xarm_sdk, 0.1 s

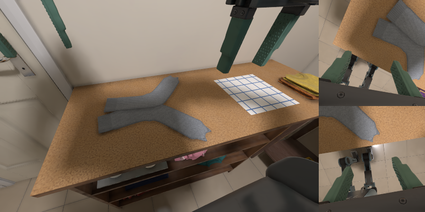R 367 -227 1105, 0 0 -100, 0 -100 0, 70. L 503 100 1125, 0 0 -100, 24 -97 0, 71. Base. Head -19 45. Camera 227 -26 1192, 67 -23 -70, -32 -95 0
right.set_servo_cartesian([367.0, -227.1, 1105.0, -180.0, 0.0, 0.1])
right.set_gripper_position(541)
left.set_servo_cartesian([502.6, 100.4, 1124.9, -179.9, 0.1, 13.6])
left.set_gripper_position(552)
base.move(0.0, 0.0, 0.0)
head.move(-18.8, 44.7)

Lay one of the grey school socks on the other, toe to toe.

right.set_servo_cartesian([366.9, -227.0, 1105.1, -180.0, 0.1, 0.0])
right.set_gripper_position(388)
left.set_servo_cartesian([524.0, 92.0, 1094.7, -180.3, -0.4, 26.4])
left.set_gripper_position(384)
head.move(-18.7, 44.7)
